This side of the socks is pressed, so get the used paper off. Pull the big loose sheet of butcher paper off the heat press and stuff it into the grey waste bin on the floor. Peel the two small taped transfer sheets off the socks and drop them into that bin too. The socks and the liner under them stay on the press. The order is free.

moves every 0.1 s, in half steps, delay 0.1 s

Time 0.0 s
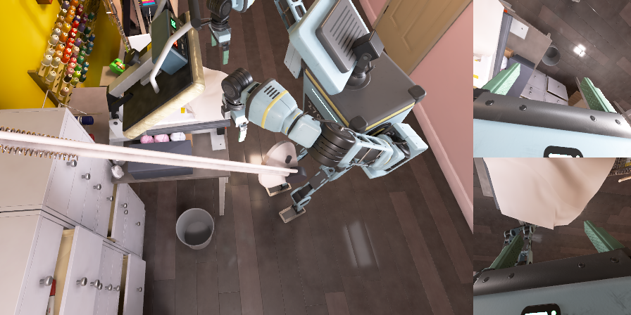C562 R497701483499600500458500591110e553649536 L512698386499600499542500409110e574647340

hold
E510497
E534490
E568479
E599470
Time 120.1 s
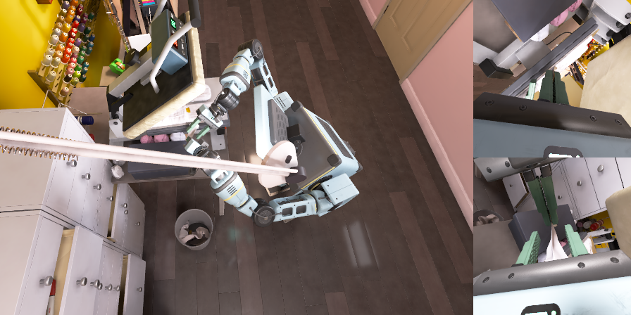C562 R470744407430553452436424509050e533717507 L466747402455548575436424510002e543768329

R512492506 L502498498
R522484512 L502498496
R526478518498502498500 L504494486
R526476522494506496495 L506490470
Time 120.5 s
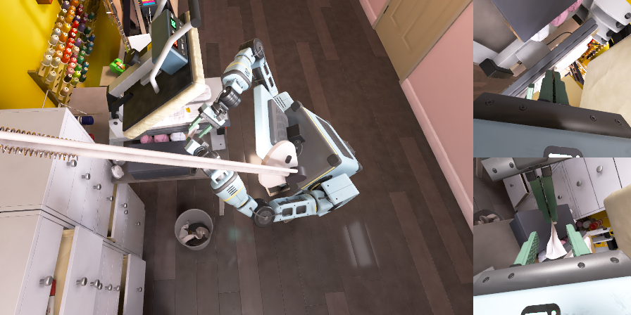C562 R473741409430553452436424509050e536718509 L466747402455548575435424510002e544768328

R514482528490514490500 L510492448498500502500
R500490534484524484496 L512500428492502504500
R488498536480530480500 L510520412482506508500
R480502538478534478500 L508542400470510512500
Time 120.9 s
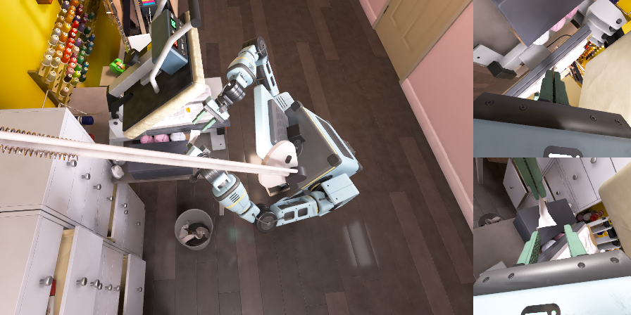C562 R475738416429555456432431525043e539719513 L468746389455550574437423514002e547768319

R478504540476536476500 L506562392462512516500
R478504540476536476495 L506572386456514518500
R478504540476536478500 L504582390454516520500
R478506540476536478496 L502588402456516520500
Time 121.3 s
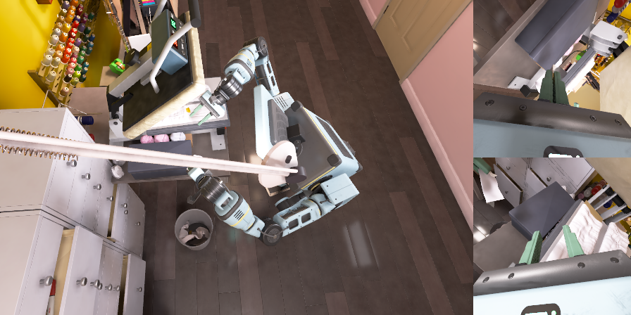C562 R471739425428560465432451554038e540719514 L469760365454564562450424542002e552773306

R480504540476534478500 L500602424458514518500
R482504544478532478497 L500614446460512516500
R482504546478532478500 L498624460462512516500
R482506546478532478500 L496628468462512516500
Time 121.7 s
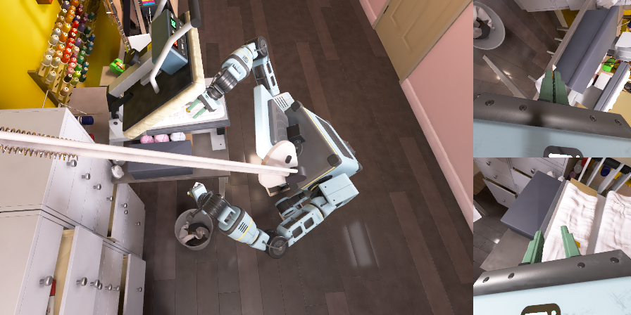C562 R467740434431566471442473577031e540721516 L470782350451574546465435568002e558783298

R482506546480532480500 L496646468462512512500
R484506544482530480500 L496628474464514516500
R490504536484524484500 L496630476464512516500
R492502524488518490500 L494630482466510516500
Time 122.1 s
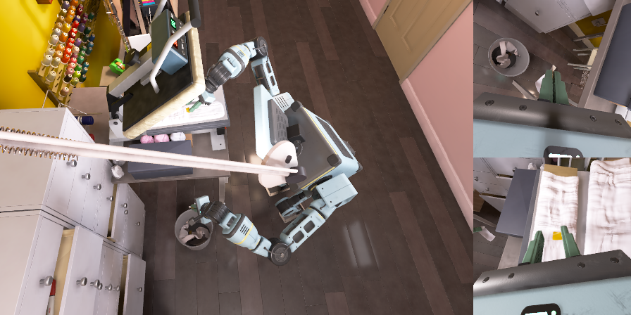C562 R463741444436573476459494591031e540723518 L469812343445578529480454587002e564796293

R496500514494510494500 L494630492470510514500
R498500506 L492628504474510512500
L490628514476508510500
R500502500500500500500 L490628518476506510500
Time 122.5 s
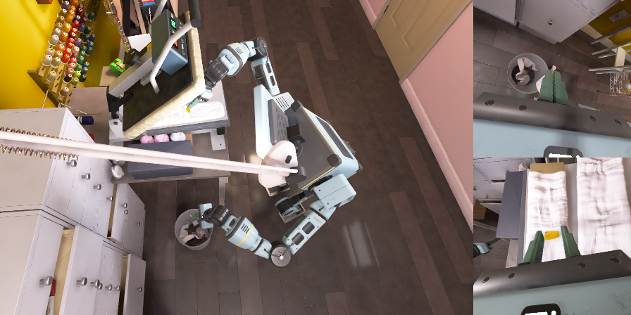C562 R462741446437574477465500594031e540723519 L467840342439578516491473596002e567809296

R500500498 L490628520478506510500
L490628520478506510500
L490626520480506510500
L492624520482506508500e498550548
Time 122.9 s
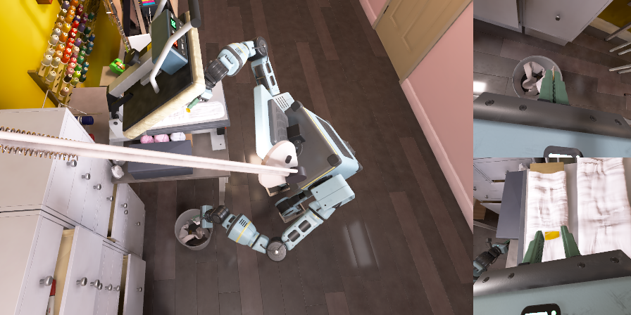C562 R462741446437574477465500594031e540723518 L465868347434575506498490599002e568822305

L494614518486504506500e496542550
L494604514490502504500e498540552
L496596512e498536554
L498592512498500502500e498532554
